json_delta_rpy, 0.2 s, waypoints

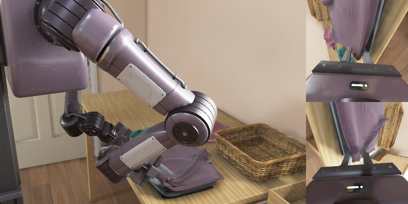R 362 -92 62, 74 2 -67, 67 3 74, 32. L 354 123 62, 74 3 -67, -67 -2 -74, 32. Base. Camera -92 -849 623, 45 83 -33, 88 -47 1

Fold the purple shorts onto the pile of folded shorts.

{"right": {"position": {"x": -8.0, "y": 0.2, "z": 2.8}, "rotation": {"roll": 0.0, "pitch": 0.6, "yaw": 0.0}}, "left": {"position": {"x": -9.2, "y": -0.7, "z": 2.7}, "rotation": {"roll": 0.0, "pitch": 0.6, "yaw": 0.0}}, "base": {"forward": 0.0, "left": 0.1, "turn_left": 0.0}}
